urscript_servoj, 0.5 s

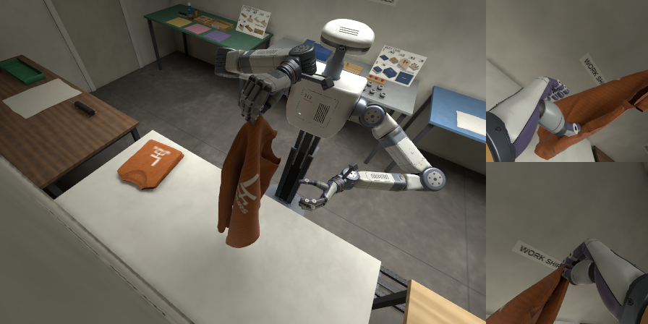R joints 118 20 -75 93 -142 98 -110, 622 -64 826, 65 -14 -75, 73 -16 66, 0, tips 17 41 124, 22 52 126, 4 47 125, -12 47 122, -28 49 110. L joints 27 66 -54 134 144 33 4, 500 127 488, 43 -90 1, -90 -43 0, 70, tips 15 -4 124, 21 -90 126, 4 -89 125, -12 -90 121, -28 -92 108. Torso joints 923. Base. Camera 1016 132 1183, -56 -30 -77, -54 84 7
servoj([2.0524, 0.3533, -1.3125, 1.6235, -2.4707, 1.7037, -1.9165]) # right
rq_move(255) # right
set_thumb([0.017, 0.041, 0.124]) # right
set_index([0.022, 0.052, 0.126]) # right
set_middle([0.004, 0.047, 0.125]) # right
set_ring([-0.012, 0.047, 0.122]) # right
set_little([-0.028, 0.049, 0.110]) # right
servoj([0.4688, 1.1464, -0.9398, 2.3360, 2.5200, 0.5748, 0.0629]) # left
rq_move(69) # left
set_thumb([0.015, -0.004, 0.124]) # left
set_index([0.021, -0.090, 0.126]) # left
set_middle([0.004, -0.089, 0.125]) # left
set_ring([-0.012, -0.090, 0.121]) # left
set_little([-0.028, -0.092, 0.108]) # left
set_torso([0.923])
set_base([0.000, 0.000, 0.0000])

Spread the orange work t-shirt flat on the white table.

servoj([2.1549, 0.2578, -1.5134, 1.4289, -2.4281, 1.6895, -1.8126]) # right
set_thumb([0.021, 0.079, 0.102]) # right
set_index([0.019, 0.028, 0.114]) # right
set_middle([0.005, 0.037, 0.119]) # right
set_ring([-0.012, 0.048, 0.122]) # right
servoj([0.4956, 0.9396, -1.0282, 2.3857, 2.5538, 0.9310, -0.1541]) # left
set_thumb([0.015, -0.004, 0.125]) # left
set_index([0.021, -0.090, 0.125]) # left
set_little([-0.028, -0.092, 0.109]) # left
set_base([0.000, 0.000, -0.0001])
